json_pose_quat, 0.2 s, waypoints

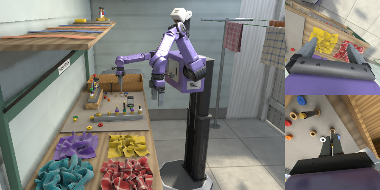R 418 -526 118, 0 0 -100, -66 -75 0, 11. L 405 426 291, 0 0 -100, 0 100 0, 94. Base. Camera 823 1552 749, -27 -90 -33, -96 28 0
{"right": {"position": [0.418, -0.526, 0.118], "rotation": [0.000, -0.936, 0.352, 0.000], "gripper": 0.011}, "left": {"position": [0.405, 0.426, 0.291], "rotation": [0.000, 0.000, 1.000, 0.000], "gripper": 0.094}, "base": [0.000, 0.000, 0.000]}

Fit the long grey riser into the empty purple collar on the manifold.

{"right": {"position": [0.418, -0.524, 0.137], "gripper": 0.000}}
